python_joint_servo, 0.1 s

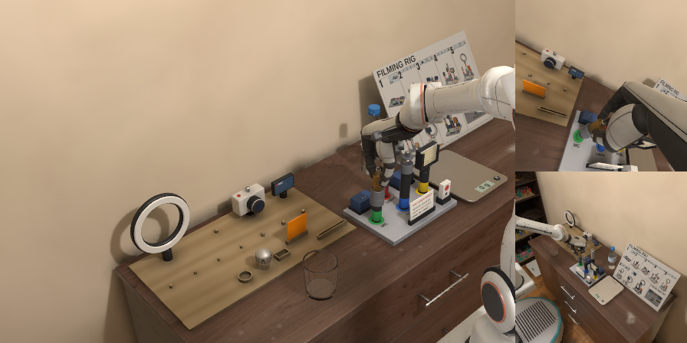R joints 24 -3 123 7 28 -28, 555 -172 956, 0 0 -100, 97 -25 0, 8, tips 22 46 176, 22 87 178, 10 64 89, -15 60 80, -31 60 72. Torso joints 442. Base. Camera -320 829 1862, 67 -49 -55, -62 -78 -7
arm.servo_j([0.417, -0.057, 2.149, 0.122, 0.488, -0.484])
arm.gripper.move(0.008)
arm.move_thumb(0.022, 0.046, 0.176)
arm.move_index(0.022, 0.087, 0.178)
arm.move_middle(0.010, 0.064, 0.089)
arm.move_ring(-0.015, 0.060, 0.080)
arm.move_little(-0.031, 0.060, 0.072)
torso.move(0.442)
base.move(0.000, 0.000, 0.000)

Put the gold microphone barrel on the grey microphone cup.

arm.servo_j([0.417, -0.056, 2.149, 0.123, 0.486, -0.483])
arm.gripper.move(0.000)
arm.move_thumb(0.022, 0.054, 0.174)
arm.move_index(0.023, 0.079, 0.175)
